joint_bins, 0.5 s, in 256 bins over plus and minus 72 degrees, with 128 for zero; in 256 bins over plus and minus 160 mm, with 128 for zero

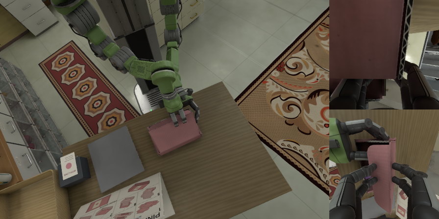R joints -26 11 74 38 41 -134 72, 594 14 1056, 33 0 -94, 94 0 33, 32, tips 18 -23 145, 18 25 146, -18 26 146, -18 -24 146. L joints -23 -26 39 86 -56 -32 -19, 616 86 982, 100 3 -7, -4 100 0, 2, tips 19 10 146, 18 -8 146, -18 -9 146, -18 8 147. Torso joints 709. Base. Camera 837 -42 1771, -39 2 -92, 37 92 -13

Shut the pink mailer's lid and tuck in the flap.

128 128 128 128 128 128 128 76 128 125 129 128 131 129 128 132 129 128 124 128 128 128 128 128 128 128 128 20 128 129 128 128 123 128 128 125 128 128 133 128 128 128 128 128
